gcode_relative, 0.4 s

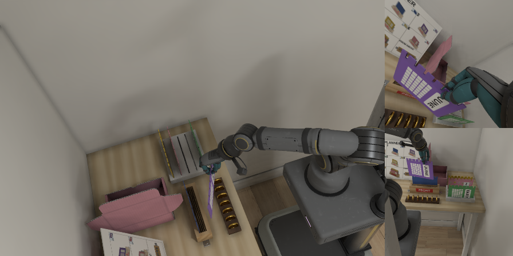R 440 -88 1069, 5 -2 -100, 93 -36 5, 0, tips 13 33 105, 17 44 106, 3 44 105. Base. Camera 544 518 2195, -7 -57 -82, -95 29 -12

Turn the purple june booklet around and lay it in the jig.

G91 G1 X5.2 Y-12.2 Z5.6 A-0.1 B-0.6 C11.8 S0.0
